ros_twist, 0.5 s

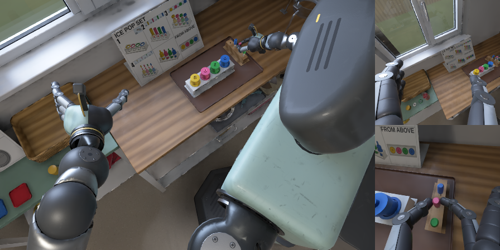R 423 -609 884, 73 -13 -67, -15 -99 4, 11, tips 0 -17 145, 23 101 130, 0 12 147, -23 99 132. L 498 121 1407, 70 -56 -45, -70 -65 -28, 126, tips 0 76 145, 23 -74 147, 0 -74 147, -23 -74 147. Base. Camera 130 212 1902, 25 -28 -93, -83 -56 -6

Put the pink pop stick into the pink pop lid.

right_twist: {linear: {x: 0.011, y: 0.032, z: 0.171}, angular: {x: 0.00, y: 0.00, z: 0.16}}
right_gripper: {position: 0.000}
right_thumb: {thumb_x: 0.000, thumb_y: 0.020, thumb_z: -0.010}
right_index: {index_x: 0.000, index_y: -0.024, index_z: 0.020}
right_middle: {middle_x: 0.000, middle_y: -0.030, middle_z: -0.017}
right_ring: {ring_x: 0.000, ring_y: -0.025, ring_z: 0.018}
left_twist: {linear: {x: 0.000, y: 0.000, z: 0.000}, angular: {x: 0.00, y: 0.00, z: 0.00}}
left_gripper: {position: 0.126}
left_thumb: {thumb_x: 0.000, thumb_y: 0.000, thumb_z: 0.000}
left_index: {index_x: 0.000, index_y: 0.000, index_z: 0.000}
left_middle: {middle_x: 0.000, middle_y: 0.000, middle_z: 0.000}
left_ring: {ring_x: 0.000, ring_y: 0.000, ring_z: 0.000}
cmd_vel: {linear: {x: 0.000, y: 0.000}, angular: {z: 0.000}}
